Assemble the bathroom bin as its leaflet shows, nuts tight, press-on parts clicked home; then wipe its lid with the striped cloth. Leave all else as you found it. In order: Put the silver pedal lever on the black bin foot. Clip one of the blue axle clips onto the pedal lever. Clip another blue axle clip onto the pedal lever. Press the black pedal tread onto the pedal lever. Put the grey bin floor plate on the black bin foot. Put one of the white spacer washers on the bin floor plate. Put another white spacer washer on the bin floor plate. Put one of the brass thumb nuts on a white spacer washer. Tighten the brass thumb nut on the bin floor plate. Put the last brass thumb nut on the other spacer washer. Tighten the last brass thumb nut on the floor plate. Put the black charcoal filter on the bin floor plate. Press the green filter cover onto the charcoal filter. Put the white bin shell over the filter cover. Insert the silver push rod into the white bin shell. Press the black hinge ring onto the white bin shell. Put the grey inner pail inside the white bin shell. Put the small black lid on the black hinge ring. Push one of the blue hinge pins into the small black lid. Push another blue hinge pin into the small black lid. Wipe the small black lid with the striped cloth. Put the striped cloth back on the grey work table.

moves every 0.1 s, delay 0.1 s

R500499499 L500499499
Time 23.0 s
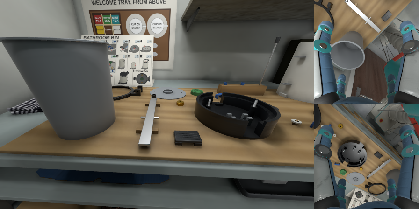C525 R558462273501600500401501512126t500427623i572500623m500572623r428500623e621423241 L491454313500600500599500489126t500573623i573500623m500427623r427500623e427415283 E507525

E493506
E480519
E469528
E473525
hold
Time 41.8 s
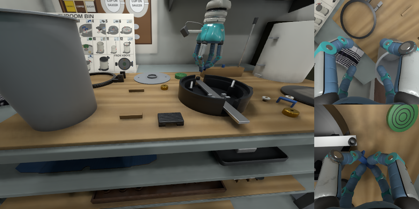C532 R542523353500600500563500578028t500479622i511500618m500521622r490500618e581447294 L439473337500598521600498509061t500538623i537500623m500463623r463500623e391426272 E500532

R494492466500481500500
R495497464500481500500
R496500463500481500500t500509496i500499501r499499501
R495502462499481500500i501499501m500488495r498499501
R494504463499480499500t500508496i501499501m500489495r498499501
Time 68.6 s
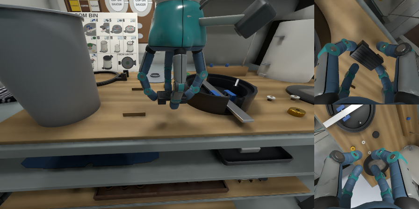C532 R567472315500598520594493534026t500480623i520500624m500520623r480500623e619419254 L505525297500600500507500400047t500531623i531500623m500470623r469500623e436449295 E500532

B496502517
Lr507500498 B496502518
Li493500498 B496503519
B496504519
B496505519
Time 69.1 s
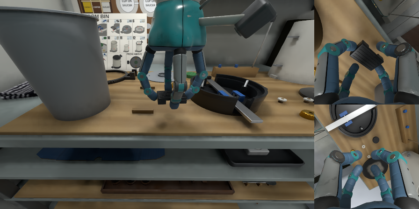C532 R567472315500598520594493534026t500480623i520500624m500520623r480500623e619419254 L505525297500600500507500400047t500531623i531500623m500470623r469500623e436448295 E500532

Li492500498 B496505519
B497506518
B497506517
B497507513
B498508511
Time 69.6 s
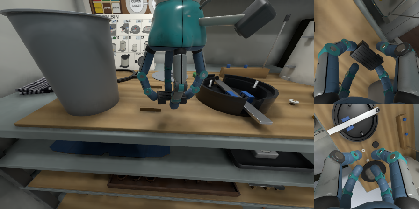C532 R567472315500598520594493534026t500480623i520500624m500520623r480500623e619419254 L505525297500600500507500400047t500531623i531500623m500470623r469500623e436448295 E500532

B499508509
hold
B499509507
Lr508500498 B497509513
Li491500498r508500497 B495509524
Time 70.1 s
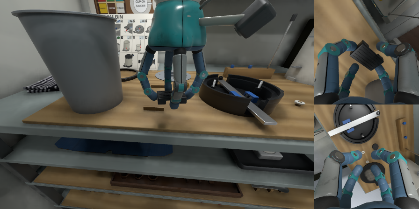C532 R567472315500598520594493534026t500480623i520500624m500520623r480500623e619418254 L505525297500600500507500400047t500531623i531500623m500470623r469500623e436448295 E500532

R499498499 L499498499 B493509537
R499499500 B491510548
R499499500 L499499500 B489511560
Lr508500498 B488511571
B487512582
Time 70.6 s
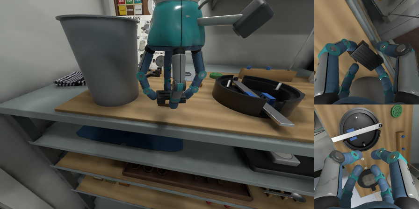C532 R566472315500598521594493534026t500480623i520500624m500520623r480500623e618419255 L505525297500600500507500400047t500531623i531500623m500470623r469500623e436449295 E500532

R499499500500499500500 L499499500 B485514590
R499499500 B484515598
B484517603
B484518606
R499499500 L499499500 B485520608
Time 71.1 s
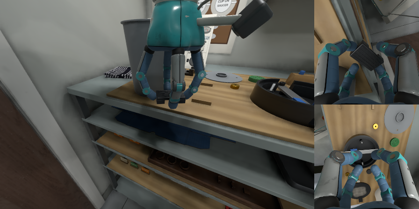C532 R566472315500598520594493535026t500480623i520500624m500520623r480500623e618419255 L505525297500600500507500400047t500531623i531500623m500470623r469500623e436449295 E500532

B485522608
Li491500497r509500499 B486523607
B486526602
B487528599
Li491500498 B488530593
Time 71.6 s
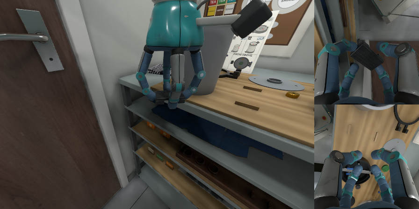C532 R566472315500598520594493535026t500480623i520500624m500520623r480500623e618419255 L504525297500600500507500400047t500531623i530500623m500470623r469500624e436449295 E500532

B489532586
Lr510500497 B490534580
B491535571
B493537559
R501499499 B495539546
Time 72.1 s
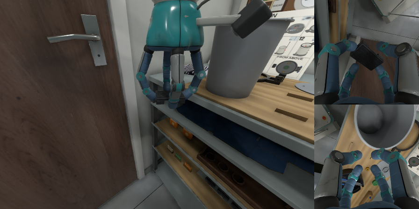C532 R566472315500598521594493535026t500480623i520500624m500520623r480500623e618419255 L504524297500600500507500400047t500531623i531500623m500470623r469500624e436449295 E500532

B497540528
R501499499500501500500 L501499499r509500497 B496542511
L502498498 B488543501
R502497496 Lr509500496 B475542508
L500497496i490500497 B463539522
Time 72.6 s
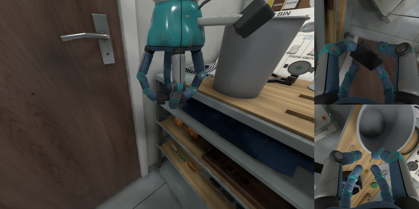C532 R566472315500598520594493534026t500480623i520500624m500520623r480500623e618418254 L505525297500600500507500400047t500531623i531500623m500470623r470500623e436448294 E500532

B453538524
Lr510500497 B444536524
B439535524
Lr510500498 B435534525
B436533525
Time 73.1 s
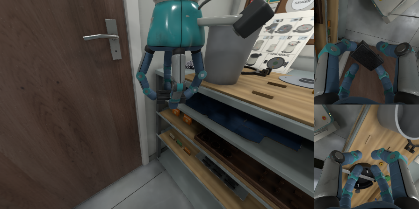C532 R566472315500598520594493534026t500480623i520500624m500520623r480500623e619419254 L505524297500600500507500400047t500531623i530500623m500470623r469500623e436449295 E500532

B439532525
B445531525
B455530525
B465530525
B477530525
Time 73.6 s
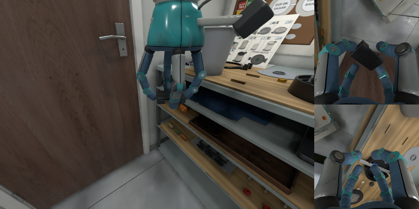C532 R566472315500598521594493534026t500480623i520500624m500520623r480500623e618419255 L505524297500600500507500400047t500531623i530500623m500470623r469500623e436449296 E500532

B489530524
B498530520
R498500502 B502530500
B505530472
R504498495 L504498496 B507530455
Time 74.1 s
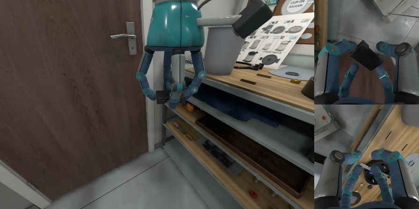C532 R566472315500598520594493534026t500480623i520500624m500520623r480500623e619418254 L505525297500600500508500400047t500531623i530500623m500470623r469500623e436449295 E500532

B509529441
L500499500r511500498 B511528430
R502500501 L501499501500501500500 B514526422
Li490500496 B516524415
Lr511500497 B517521410
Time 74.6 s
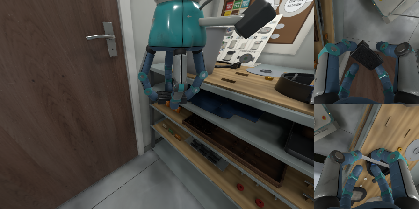C532 R567472315500598520594493534026t500480623i520500624m500520623r480500623e619419254 L505525297500600500507500400047t500531623i530500623m500470623r469500624e436449295 E500532

B519519405
R501499499 Li490500497 B521516401
Lr511500496 B524513396
L501499500 B525510393
B526507391
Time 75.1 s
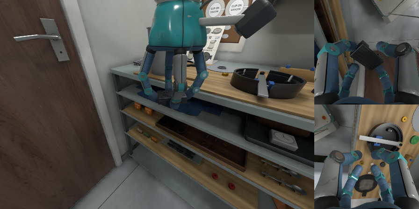C532 R567472315500598520594493534026t500480623i520500624m500520623r480500623e619419254 L505525297500600500507500400047t500531623i530500622m500470623r470500623e437449295 E500532

Li490500498 B527503390
B528500392
R501499500 B529497398
B529493405
B529490414
